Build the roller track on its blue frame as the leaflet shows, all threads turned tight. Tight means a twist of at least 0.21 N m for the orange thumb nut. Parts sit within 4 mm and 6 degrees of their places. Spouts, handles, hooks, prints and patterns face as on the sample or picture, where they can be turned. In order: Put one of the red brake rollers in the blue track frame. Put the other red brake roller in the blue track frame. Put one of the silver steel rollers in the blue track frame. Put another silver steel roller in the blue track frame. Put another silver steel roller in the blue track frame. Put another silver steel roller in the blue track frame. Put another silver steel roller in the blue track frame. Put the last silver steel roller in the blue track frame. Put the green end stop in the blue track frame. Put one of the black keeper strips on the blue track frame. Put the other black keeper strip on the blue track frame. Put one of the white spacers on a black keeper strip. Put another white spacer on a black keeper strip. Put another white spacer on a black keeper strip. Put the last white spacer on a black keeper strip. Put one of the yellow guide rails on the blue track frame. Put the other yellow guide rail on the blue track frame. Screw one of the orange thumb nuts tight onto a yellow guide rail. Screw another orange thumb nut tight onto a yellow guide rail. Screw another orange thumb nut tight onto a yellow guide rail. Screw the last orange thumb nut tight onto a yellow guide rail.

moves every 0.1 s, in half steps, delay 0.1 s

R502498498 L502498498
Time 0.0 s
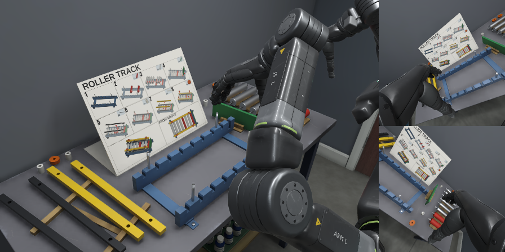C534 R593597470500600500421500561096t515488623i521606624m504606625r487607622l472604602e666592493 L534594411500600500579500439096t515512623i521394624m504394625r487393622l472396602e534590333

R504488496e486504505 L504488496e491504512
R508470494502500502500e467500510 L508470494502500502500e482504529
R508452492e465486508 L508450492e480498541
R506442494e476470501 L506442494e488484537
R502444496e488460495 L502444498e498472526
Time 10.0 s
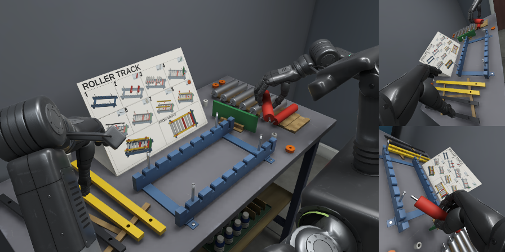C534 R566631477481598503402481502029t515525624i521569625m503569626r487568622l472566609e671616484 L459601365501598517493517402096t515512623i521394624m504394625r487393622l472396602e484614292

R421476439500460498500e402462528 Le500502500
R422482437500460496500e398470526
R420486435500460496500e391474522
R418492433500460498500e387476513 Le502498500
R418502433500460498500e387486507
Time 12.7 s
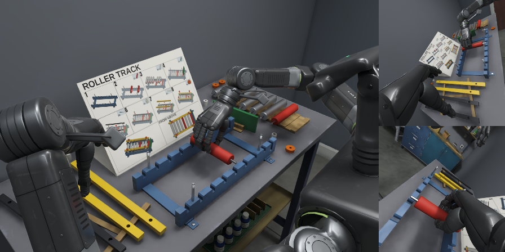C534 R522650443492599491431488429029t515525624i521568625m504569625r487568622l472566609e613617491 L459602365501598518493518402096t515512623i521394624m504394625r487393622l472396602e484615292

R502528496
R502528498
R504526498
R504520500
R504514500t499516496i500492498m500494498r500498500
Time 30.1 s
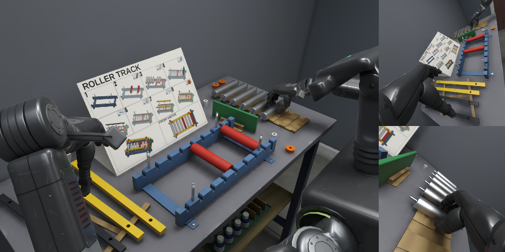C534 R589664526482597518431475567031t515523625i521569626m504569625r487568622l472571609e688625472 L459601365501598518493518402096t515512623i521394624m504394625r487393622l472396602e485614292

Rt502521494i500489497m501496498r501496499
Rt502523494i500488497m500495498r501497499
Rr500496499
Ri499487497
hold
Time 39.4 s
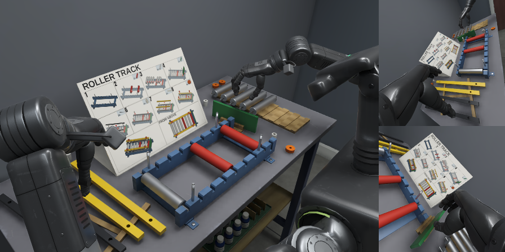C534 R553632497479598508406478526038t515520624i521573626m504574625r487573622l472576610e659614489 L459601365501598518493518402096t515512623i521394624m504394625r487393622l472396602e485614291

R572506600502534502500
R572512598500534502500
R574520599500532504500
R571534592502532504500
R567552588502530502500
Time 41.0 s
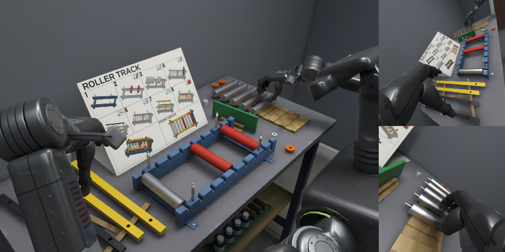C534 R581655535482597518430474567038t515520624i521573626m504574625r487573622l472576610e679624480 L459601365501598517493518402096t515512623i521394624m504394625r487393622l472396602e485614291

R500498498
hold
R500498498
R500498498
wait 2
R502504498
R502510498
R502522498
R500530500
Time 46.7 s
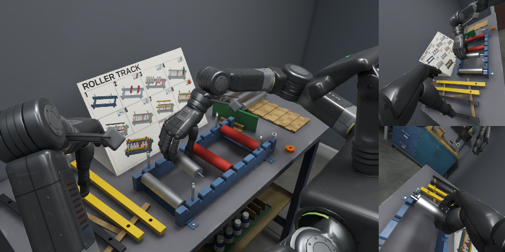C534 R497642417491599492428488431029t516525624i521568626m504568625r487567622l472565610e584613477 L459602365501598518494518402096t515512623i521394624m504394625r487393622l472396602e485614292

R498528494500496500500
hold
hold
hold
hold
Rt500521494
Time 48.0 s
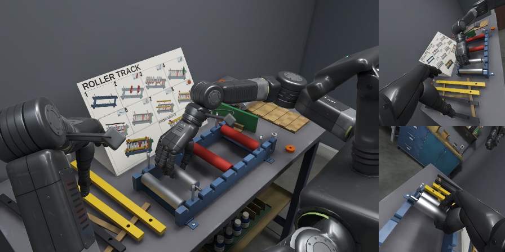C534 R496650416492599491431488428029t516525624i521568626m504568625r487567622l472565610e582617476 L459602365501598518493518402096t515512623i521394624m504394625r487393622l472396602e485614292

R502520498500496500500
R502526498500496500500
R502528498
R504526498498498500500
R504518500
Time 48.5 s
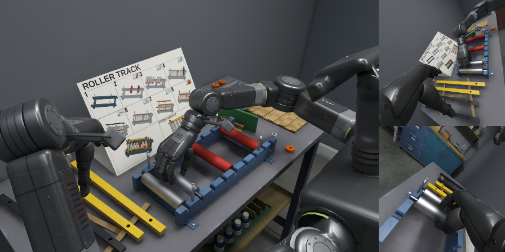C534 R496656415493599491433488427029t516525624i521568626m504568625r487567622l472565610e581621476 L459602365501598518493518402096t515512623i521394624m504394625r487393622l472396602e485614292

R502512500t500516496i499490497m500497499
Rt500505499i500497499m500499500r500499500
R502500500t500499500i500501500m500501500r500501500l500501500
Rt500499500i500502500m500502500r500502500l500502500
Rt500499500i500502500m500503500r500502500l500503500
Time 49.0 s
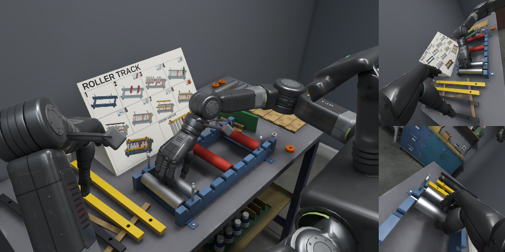C534 R496658415492599490433487427031t516523624i521569626m504568625r487568622l472565610e582623476 L459601365501598518493518402096t515512623i521394624m504394625r487393622l472396602e485614292

Rt500498500i500502500m500504500r500503500l500503500
Ri500502500m500505501
Rm500505501
Rm500505501
R502494498m500505501
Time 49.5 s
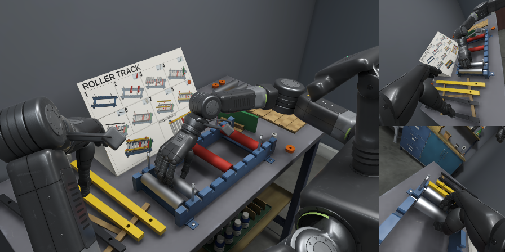C534 R496658415492599490433487427035t516521624i521572626m505570624r487571622l472568610e582623476 L459602365501598518493518402096t515512623i521394624m504394625r487393622l472396602e485614292

R502488498m500505501
R504468500502502500500t500499500i500501500m500506501r500501500l500501500
R506446504502506500500i500502500m500503500r500502500l500502500e502464498
R517426523500512502500i500502500m500499500r500503500l500506500e521452511
R531420548500520502500m500497500l500507500
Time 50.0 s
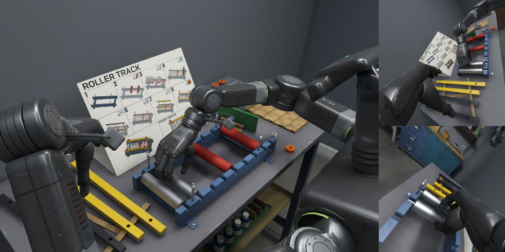C534 R496651416492599491431488428040t516520624i521573626m505576625r487573622l472570610e582620476 L459602365501598518493518402096t515512623i521394624m504394625r487393622l472396602e485614292

R548428575500526502500
R555442589500528502500
R558458596500530502500i500499500l501501500e588478543
R560468598500532504500e594482540
R562476598502534504500m499500500e598488536
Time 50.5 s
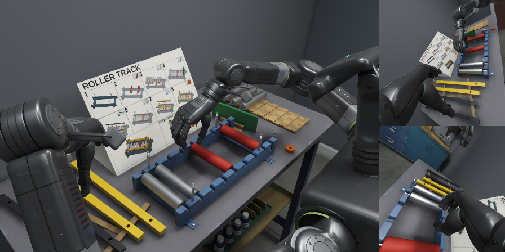C534 R507637435488599493417486445039t516520624i521574626m505573625r487574622l472576610e598611485 L459602365501598518493518402096t515512623i521394624m504394625r487393622l472396602e485614292

R562482600500534504500e596494530
R562486600500534502500
R562488602500536502500
R562490600502536502500
R562492602500536502500
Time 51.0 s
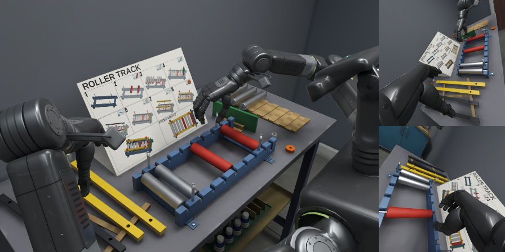C534 R522634459483599497406483472039t516520624i521573626m504573625r487574622l473576610e622610492 L459602365501598518494518402096t515512623i521394624m504394625r487393622l472396602e485614292

R562494602500538504500e586506503
R562498602500538504500e584506499
R562498600502538504500e578506495
R562498602502538502500e571508492
R562500602502538502500
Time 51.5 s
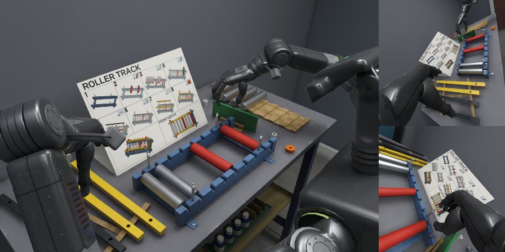C534 R536633484480598503402480502039t516520624i521573626m504573625r487574622l473576610e642612493 L459601365501598518494518402096t515512623i521394624m504394625r487393622l472396602e485615292

R564504602500538502500
R562506602500538504500
R562506602500536504500
R560510600502536504500
R562514600502534502500
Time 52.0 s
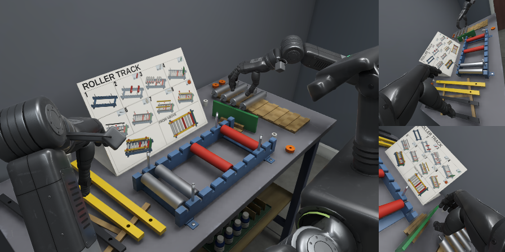C534 R551634508479597509408477532039t516520624i521573626m504573625r487574622l473576610e657616490 L459602365501598518493518402096t515512623i521394624m504394625r487393622l472396602e485614292

R560518598502534502500e535506488
R558522596500532502500
R557532593500532504500
R557544593500530504500
R549556581502528502500
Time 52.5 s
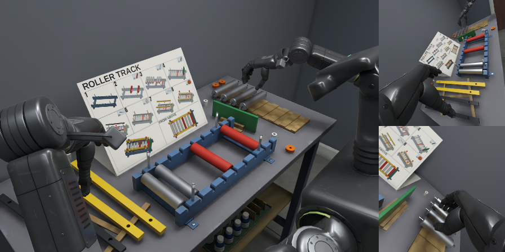C534 R565641532480597515421475556039t516520624i521573626m504573625r487574622l473576610e665619487 L459601365501598518493518402096t515512623i521394624m504394625r487393622l472396602e485614291

R538564562502522502500
R526562538502516500500
R515548521
R506526506502504500500
hold
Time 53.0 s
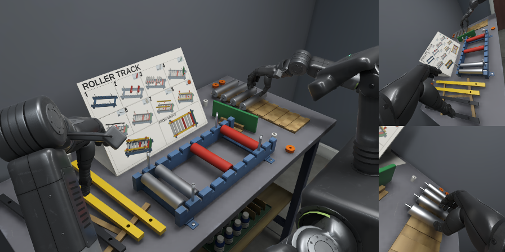C534 R572655544482597518430474567039t516520624i521573626m504573625r487574622l473576610e669623486 L459601365501598517493518402096t515512623i521394624m504394625r487393622l472396602e485614291

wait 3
R500498498
R500500498
R500504498
R502512498
R502522498
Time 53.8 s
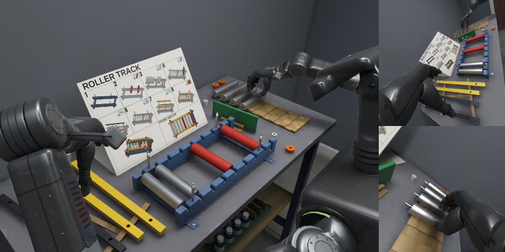C534 R572656544482597518430474567039t516520624i521573626m504573625r487574622l473576610e669623486 L459601365501598517493518402096t515512623i521394624m504394625r487393622l472396602e485614291

R500530498
R500532498498502502500
R500530498
R502520500500500500500
R502514500t499503500i500495500m500496500r500496499l500498500
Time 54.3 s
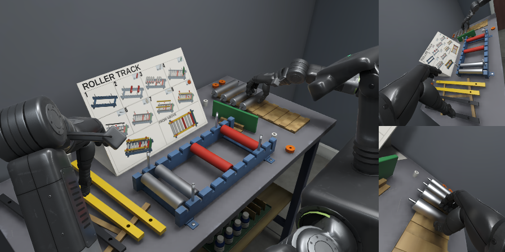C534 R572662544481597518431474567039t516520624i521573626m504573625r487574622l473576610e669625486 L459601365501598517493518402096t515512623i521394624m504394625r487393622l472396602e485614291

R500504498t499505500i500494500m500495500r500494499l500497500
Ri500494500m500495500l500497500
Rt500504500i500499500r500495500l500496500
R502500500i500496499r500493500l500494500
Rt502512498i500492498m501497499r500498500l500492500
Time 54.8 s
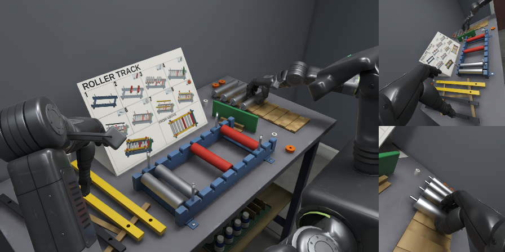C534 R571664544482597518430474567031t514523624i521569626m504569626r487569621l473573610e669625486 L459601365501598518493518402096t515512623i521394624m504394625r487393622l472396602e485614291

Rt502520495i499488497m501495498r501498499
Rt502522494i499488497m500495498r501497499
Rt502522494i499486497m500493498r500497499l500497500
hold
Ri500486496
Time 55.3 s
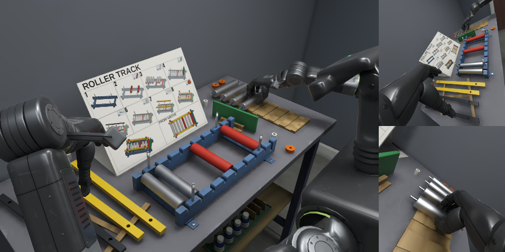C534 R571664544482597518430474567029t515525624i521568626m504569625r488568621l472564610e669625486 L459601365501598517493518402096t515512623i521394624m504394625r487393622l472396602e485614291

R502494500
R502488500
R500468496500498500500
R495442488500492500500
R484422467500486500500e496478502
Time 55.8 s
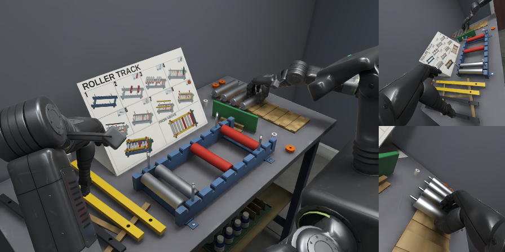C534 R572663544482597518430475567029t515524625i521567626m504568626r487567621l472563610e669625486 L459602366501598517493517402096t515512623i521394624m504394625r487393622l472396602e485614292

R469418440500478500500
R457422419500472498500
R449434407500468496500
R448446403500466496500
R448452401500466498500
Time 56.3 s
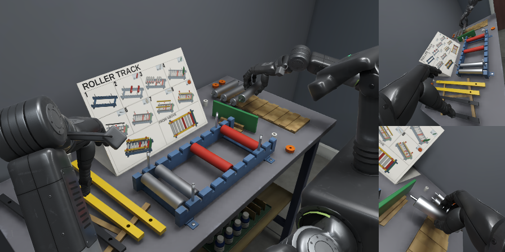C534 R562644527480597514417476550029t515524625i521567626m504568625r487567621l472563610e665620487 L459601365501598517493518402096t515512623i521394624m504394625r487393622l472396602e485614291

R446456401500464498500t501523493e467482512
R446460399500464496500e457476514
R444464397498462496500e455476513
R444466397498462496500e449476513
R444468399500460498500
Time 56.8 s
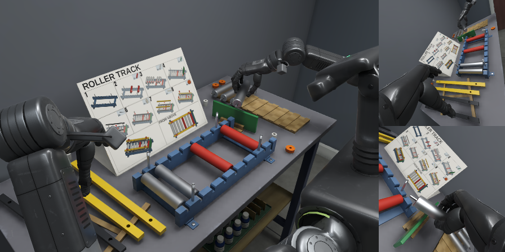C534 R550636506480598509406478526029t515524625i521568626m504568626r487567621l472563610e658616490 L459601365501598517493517402096t515512623i521394624m504394625r487393622l472396602e485614292

R444468399500460498500
R444472397498460496500
R444472397498460496500
R444474395500460496500e420474503
R444476397500462498500e418476499
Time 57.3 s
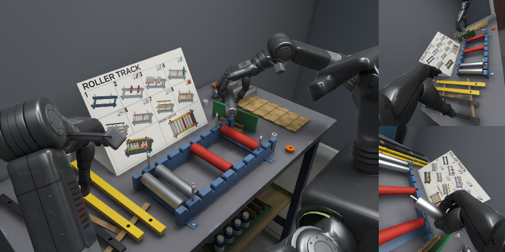C534 R536629481481598502402482494029t515524624i521568626m504568626r487567621l472563610e642611492 L459602365501598517493518402096t515512623i521394624m504394625r487393622l472396602e485614291

R444480395500462498500e410478495
R444486397500462496500t500522493r501498500e404484490
R444494397500462496500e405488486
R444498395498462498500e403490480
R444510395498464498500
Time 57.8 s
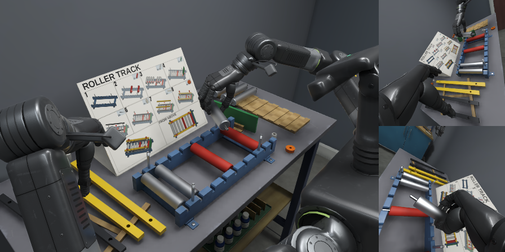C534 R522626455485599497408485463029t515524624i521568626m504568626r488567622l472563610e621606491 L459601365501598518493518402096t515512623i521394624m504394625r487393622l472396602e485614291

R444518397500466498500
R448538405500468498500
R453558413500468498500
R464574432498472498500e437540478
R477584453500476498500
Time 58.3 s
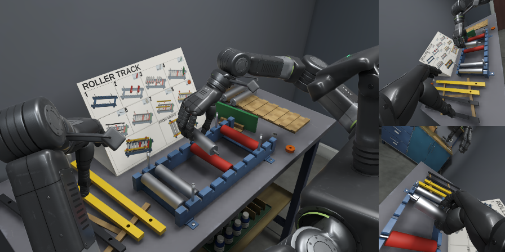C534 R508633431490599493422487438029t515524624i521567626m504568626r488568622l472563610e598609485 L459602365501598518493518402096t515512623i521394624m504394625r487393622l472396602e485614291

R489574475500484500500
R499554488500490500500
R502528496
hold
hold
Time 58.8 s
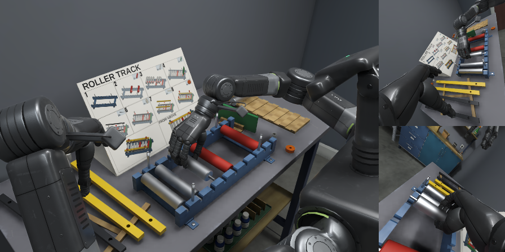C534 R504649424492599491431488428029t515524624i521567626m504568626r488568622l472563610e591618483 L459601365501598518493518402096t515512623i521394624m504394625r487393622l472396602e485614292

hold
R502502500
R502510500
R502522498500498500500
R500528498
R500528498
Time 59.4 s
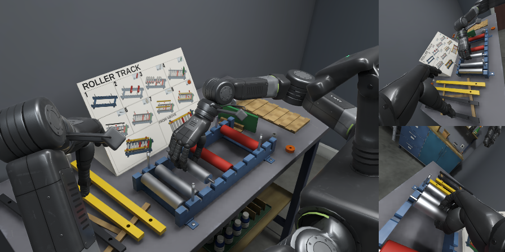C534 R504653424492599491431488428029t515524624i521567626m504568626r488568622l472563610e591620483 L459602365501598518493518402096t515512623i521394624m504394625r487393622l472396602e485614291

R502526500i499488497m500494498r500496499
R504518500e500506500
R504514500t501517496i500491498m500496499r500497499e500504500
Rt500506499i500497499m500499499r500499500e498500500
R502502500t500499500i500501500m500501500r500501500l500501500
